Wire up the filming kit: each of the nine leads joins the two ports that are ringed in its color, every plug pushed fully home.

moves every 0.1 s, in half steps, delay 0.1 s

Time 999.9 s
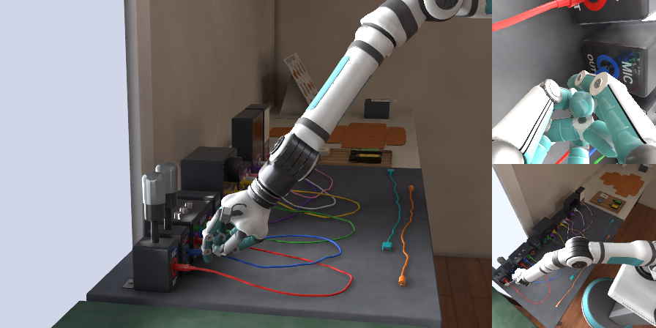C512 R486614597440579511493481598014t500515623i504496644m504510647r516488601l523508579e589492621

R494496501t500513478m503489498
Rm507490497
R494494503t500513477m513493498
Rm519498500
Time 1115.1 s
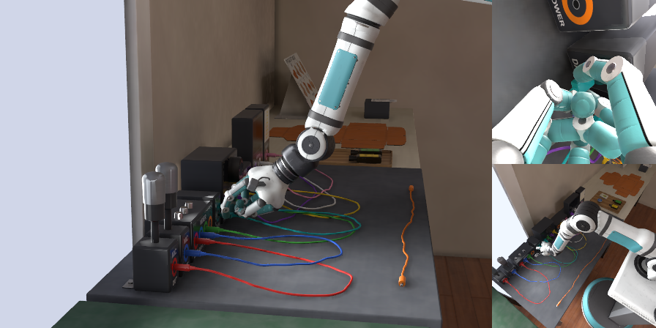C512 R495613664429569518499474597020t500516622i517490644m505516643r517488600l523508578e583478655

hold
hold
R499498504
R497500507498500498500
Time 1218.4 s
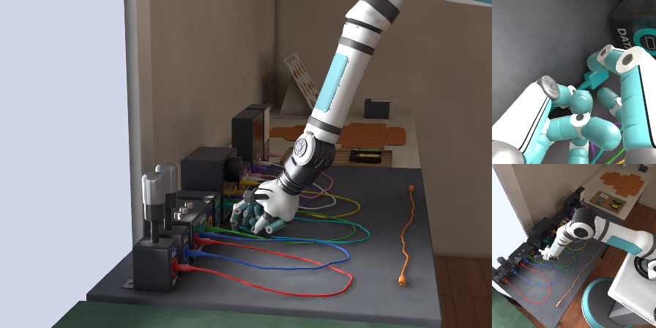C512 R505623661448580530527481595027t500511628i535489647m521529646r514491607l521508583e583481648

hold
Ri490503500m493491500
Ri489504500m493491501
Ri488504500m493490500
Ri491503499m494492499
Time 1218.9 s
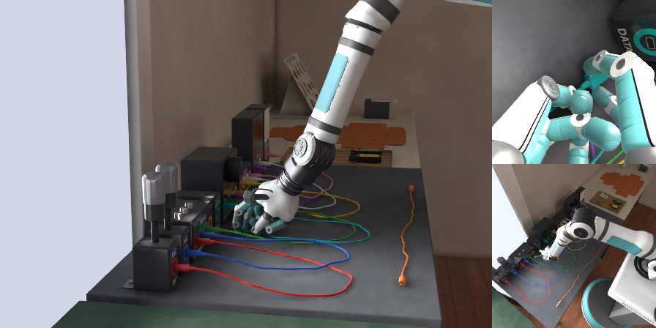C512 R505623661448580531527481595022t500511628i526491648m516523648r514491607l522508583e583481648

Ri487504497m492489497
Ri485505495m491486495
R504502501498500498500t500516474i484507494m491484493
Rt500516476i484508493m492482491r498493487
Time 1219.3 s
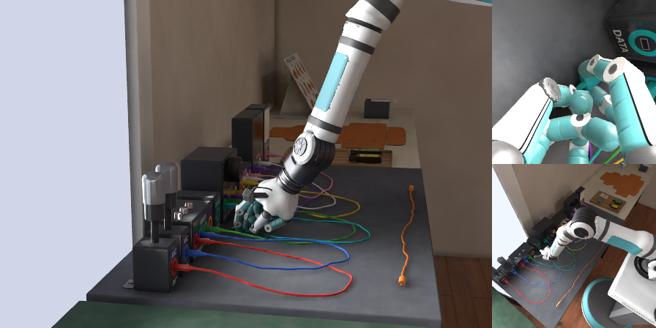C512 R504622661448580530527481595019t500512627i520491648m512520648r514490606l522508583e583481648

Rt500516475i486510492m495482491
Ri490512492m499483492
Rt500516474i494514493m503484493
Rt500516473i497515494m507485494
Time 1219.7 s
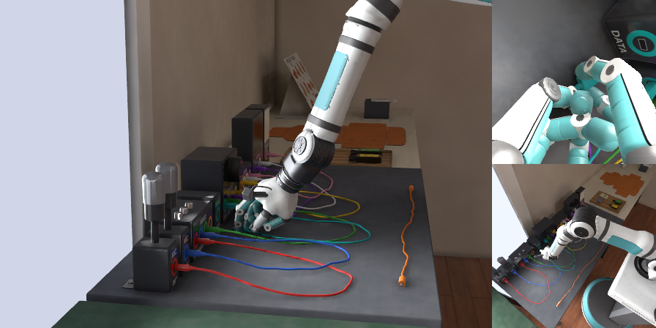C512 R505622661448580530527482595018t500512627i519491647m511519647r514491606l522508582e583481648

Ri498517494m508485494
Rt500516476i497517494m508484493
R504500501
R502496502
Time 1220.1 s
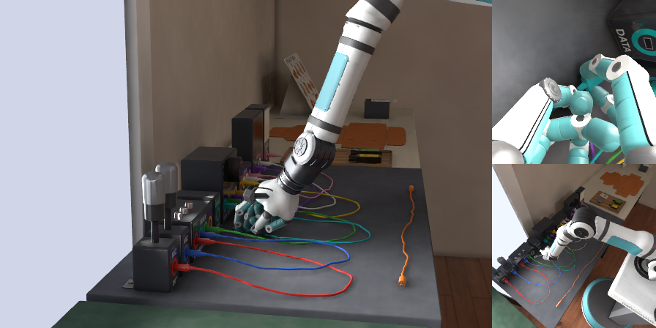C512 R505622661448580530527482595020t500512627i524492646m516520646r514491606l522508582e583481648

R502490502
R502486502
R502482502
R502482502
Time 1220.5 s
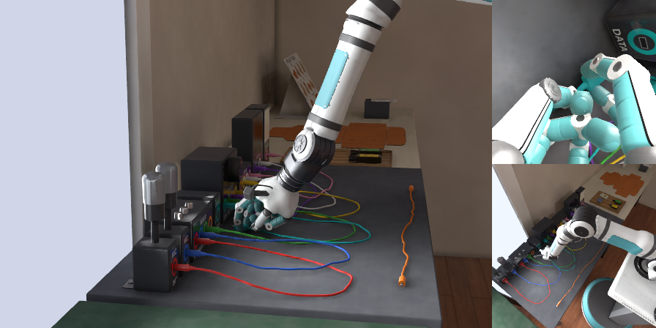C512 R505621661449580530526482595021t500513627i524492646m516520646r514491606l522508582e584480648

R502488502
hold
hold
R502494502500496502500
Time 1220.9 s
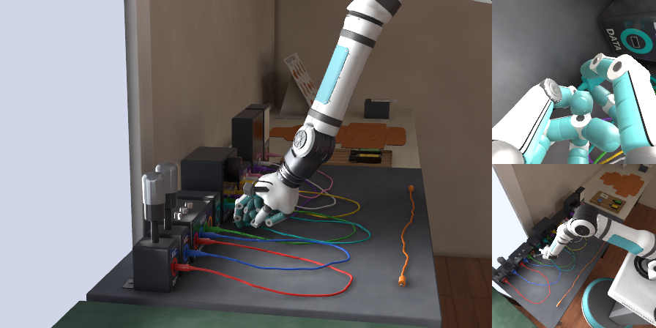C512 R505619661449580530526482595021t500513627i524492646m516520646r514491606l522508582e584478649

R503492504500490502500
R501490506500484502500
R501488506499478504500
R500484508499474504500
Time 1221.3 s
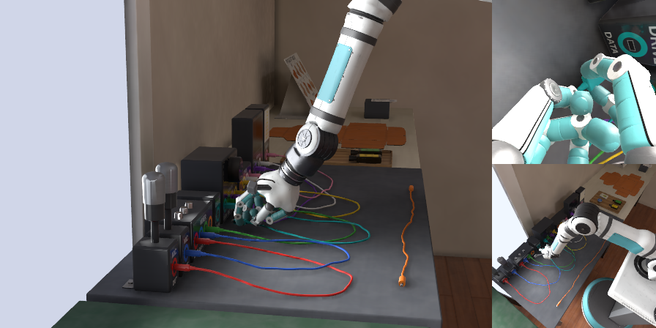C512 R505618661445580525518482597021t500513627i524492646m516520646r514490606l522508582e584476650

R500484508499472504500
R497486507499476504500
R495488505498480502500
R485492507498486502500
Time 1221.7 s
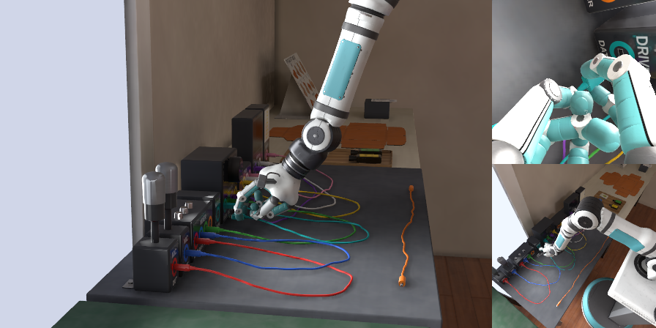C512 R504614662439578513499483599021t500513627i524492646m516520646r514491606l522508582e585473656

R481496508
R487498505500498500500
hold
hold
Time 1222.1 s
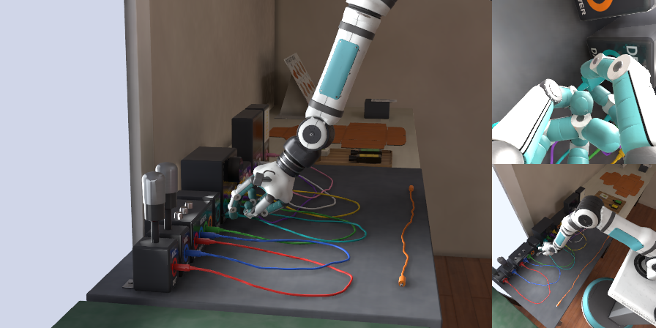C512 R501614663438578511496483598021t500513627i524492646m516520646r514490605l522508582e585474658

hold
R496498503
R490498502
R490498502
R494498503
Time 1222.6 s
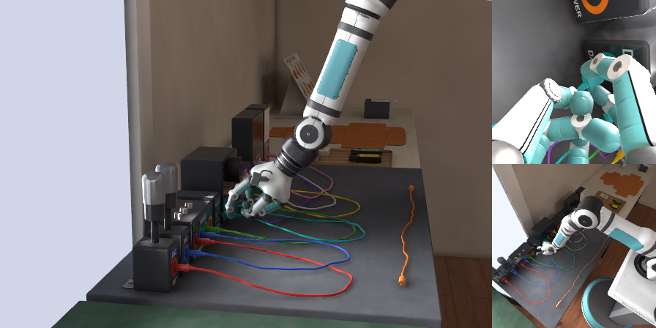C512 R499614663438578511496483598021t500513627i524492646m516520646r514490605l522508582e585474658

R498498502
R498498502500500502500
R496498503498500502500
R494498503498500502500
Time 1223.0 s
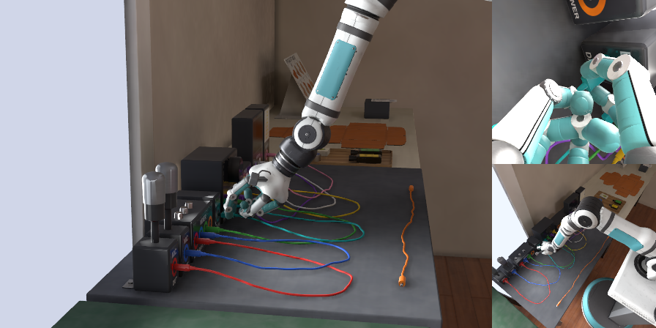C512 R498614663438577511496483599021t500513627i524492646m516520646r514490605l522508582e584475658

R493498503501500504500
R491496504503500504500
R489496504503500504500
R487496505499500504500
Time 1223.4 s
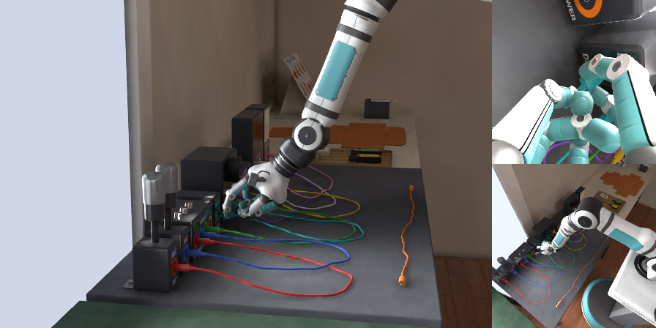C512 R497614664436576511496482598021t500513626i522492645m514519645r514490605l522508582e584476658

R489496504499500504500
hold
hold
R491496504498500502500
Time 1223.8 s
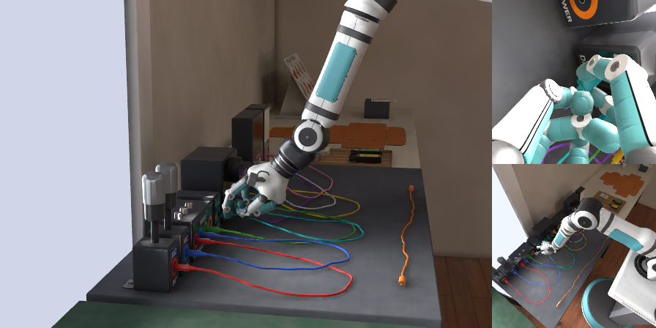C512 R496614664435575511497482598020t500513627i520491644m512519644r515490605l522508581e584476658

R488496502499498504500
R488496502497496507500
R488494502497496507500
R487494505501498506500
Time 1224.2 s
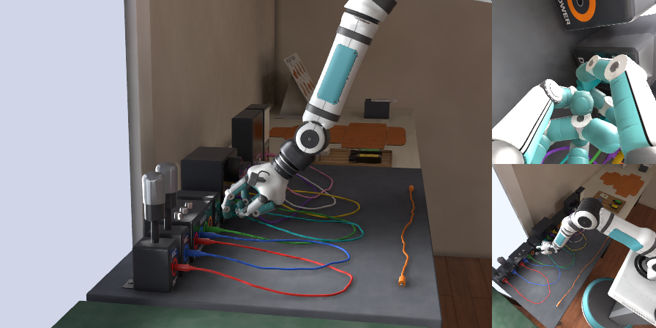C512 R496614664432573509495484599019t500513626i519491644m510519643r515490605l522508581e584477659

R487494505503498506500
hold
hold
R487496505503500504500
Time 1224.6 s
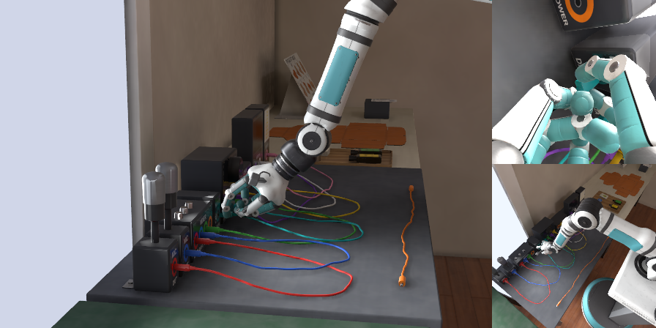C512 R495614664431572509495482598019t500514627i518491644m509518643r515490605l522508581e584477659

R484494503
R484494503503500504500
R482494503503500506500
hold
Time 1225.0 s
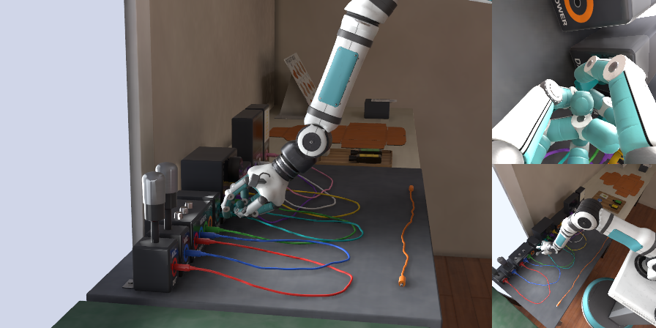C512 R495614664430571511495480598018t500514626i517490643m508518643r515490605l522508581e583478658

hold
hold
R489496504500500500500
R493500503
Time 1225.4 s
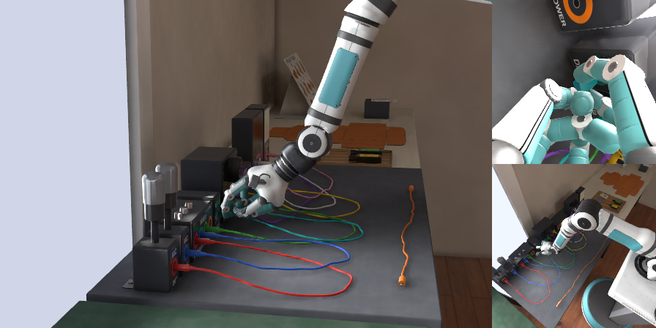C512 R495614664429570511495480598018t500514626i517490643m508518643r515490604l522508581e583478658

R496500501498500498500
R502502500
R504500501499500496500
R506500501
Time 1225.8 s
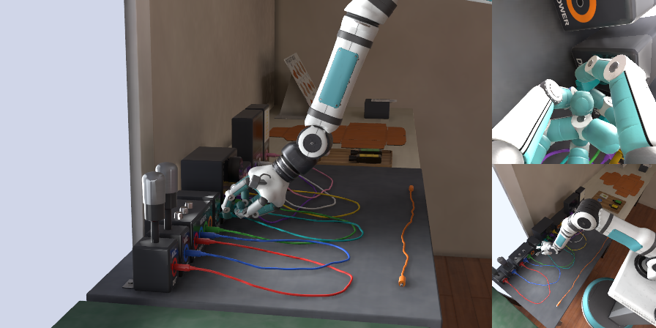C512 R495615664430571511495481598020t500514626i519491644m511519644r515490604l522508581e583478658

hold
hold
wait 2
Ri509497498m506508498
hold
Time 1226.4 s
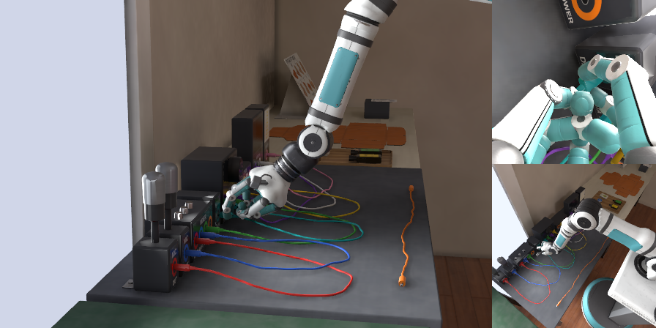C512 R496615664431572511495480598021t500514626i522492645m513520645r515490604l522508581e583478658

Ri509497498m506508498
Rt500514475i512496500m507510500
R504498501t500514474i506499503m503504503
Ri502500503m501501503
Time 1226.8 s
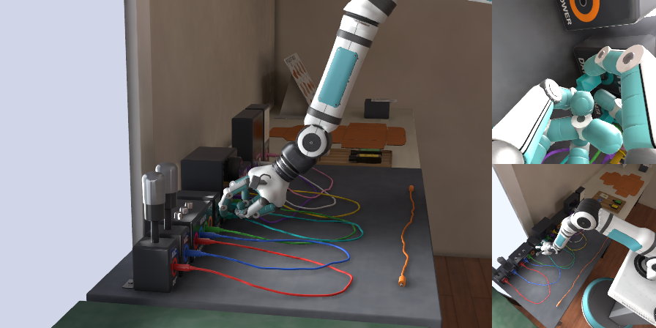C512 R496615664431572511495480598028t500514626i532488643m519528642r515490604l522508581e583478658

Rt500514477i498502503m499498503
Rt500514477m499497502
Rt500514476
Rt500514474
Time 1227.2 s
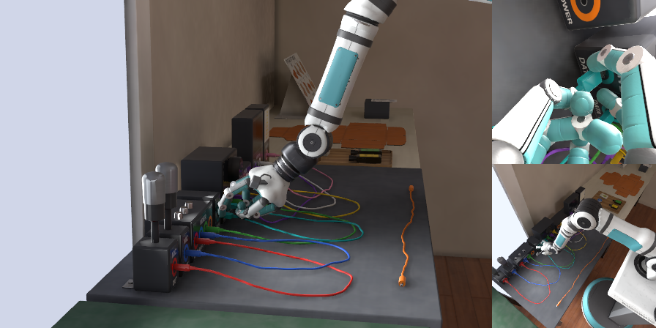C512 R496615664431572511495480598028t500513626i533489647m520528647r515490604l522508580e584478658

Rt500514474
hold
R504498501
R510498500500500498500
R518498497502502498500t500515475
R522498496502502498500
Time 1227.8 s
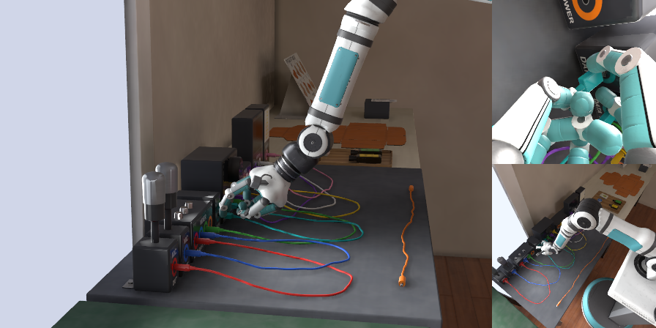C512 R497615663432572511495480598028t500513625i533489647m520528647r515489603l522508580e584477657

R520500496502502498500
R514504497501500496500
R510508498
hold
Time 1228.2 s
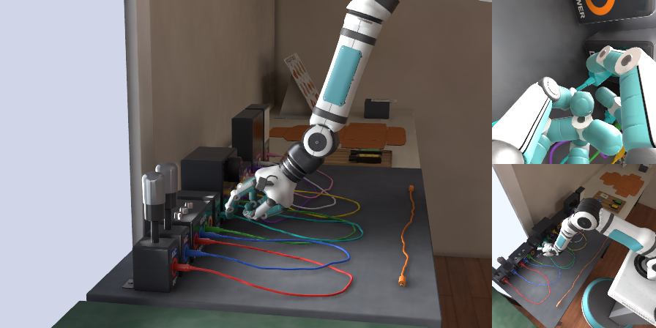C512 R500616662434574512495479598028t500513625i533489647m520528647r515489603l522508580e584476657

R502500502
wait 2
Ri490503500m494492500
Ri490503501m494492501
Ri490503501m494492501
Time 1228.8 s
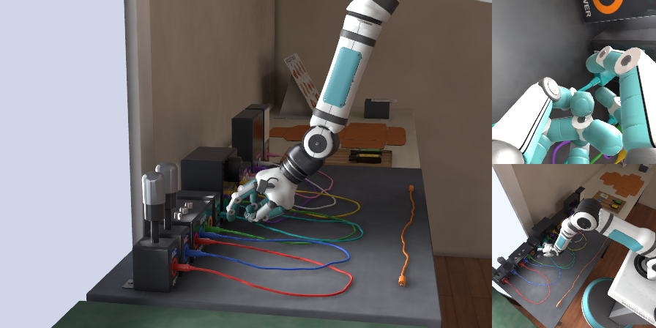C512 R501616662434574512495479598026t500513625i529491647m518525647r515489603l522508580e584477657

Ri490503500m494491500
Ri489504499m493490499
hold
hold
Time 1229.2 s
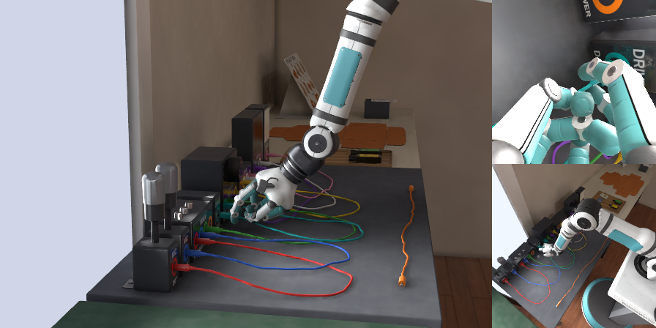C512 R501616662434574512495479598019t500514624i519494648m512516648r515489603l522508580e584477657

Rt500514477
hold
hold
R498498502500500502500t500514476
R494496503501500504500
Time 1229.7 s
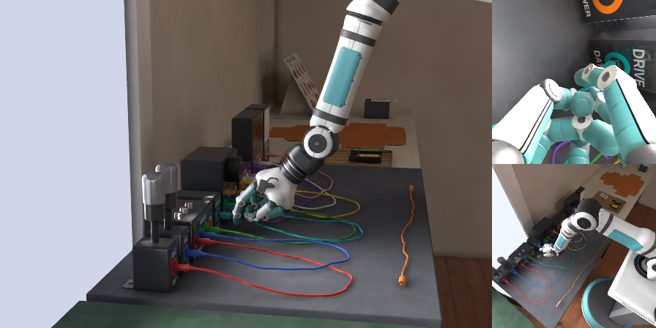C512 R501616663434574512495479598016t500514625i514496647m508511647r515489603l522508579e584477657

R493496503501500504500
R493496503501500504500t500513478
R493496503501500504500
R493494503501500506500m502500499
